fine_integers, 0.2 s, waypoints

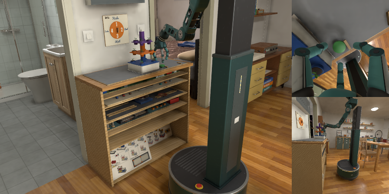R 568 -133 894, 0 -9 -100, -90 -44 4, 77, tips 0 -47 152, 41 24 153, -40 23 153. Base. Camera -772 1154 1307, 72 -59 -37, -65 -76 -4
56771,-13308,89448,25977,-16233,677,7701,0,-4686,15245,4082,2356,15265,-4020,2321,15263,0,0,0

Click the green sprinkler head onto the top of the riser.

56865,-13209,87492,25976,-16229,663,6688,0,-4194,15245,3685,2059,15265,-3624,2023,15263,17,0,0
